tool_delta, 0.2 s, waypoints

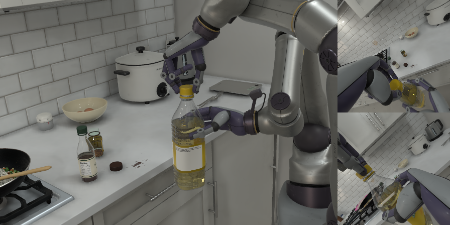R 24 402 936, -93 21 -29, -29 0 96, 70, tips 16 7 137, 26 93 138, 6 94 138, -16 95 134. L 24 288 936, 1 100 -1, 90 -1 -43, 27, tips 17 -28 137, 24 -71 138, 5 -72 138, -11 -27 71. Camera 1505, -2 35 94, 100 7 0

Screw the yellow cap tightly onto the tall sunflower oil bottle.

R502500500500500500485t506535495i498481498m500488498r499495500 L500501500501501548485t503467488i498521492m500515493r500500500
